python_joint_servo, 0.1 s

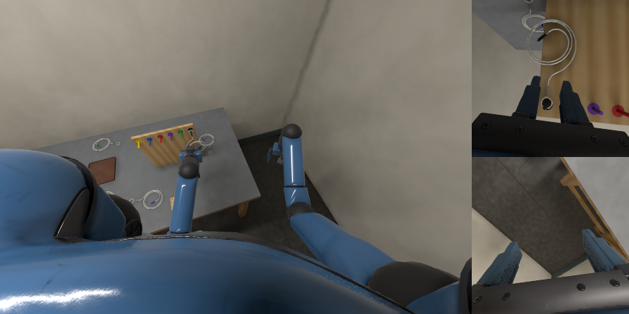R joints -11 23 88 0 -111 11, 555 -119 182, 0 0 -100, 0 100 0, 94. L joints 8 -15 123 -18 -49 14, 509 327 234, 80 34 -50, -35 93 8, 32. Torso joints 783. Base. Camera 97 16 894, 52 11 -85, 20 -98 0
right.servo_j([-0.199, 0.398, 1.536, 0.000, -1.935, 0.199])
right.gripper.move(0.094)
left.servo_j([0.133, -0.270, 2.139, -0.315, -0.858, 0.249])
left.gripper.move(0.032)
torso.move(0.783)
base.move(0.000, 0.000, 0.000)

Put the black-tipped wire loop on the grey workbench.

right.servo_j([-0.198, 0.399, 1.534, 0.000, -1.934, 0.198])
left.servo_j([0.132, -0.269, 2.139, -0.317, -0.858, 0.250])
base.move(-0.002, 0.008, -0.014)
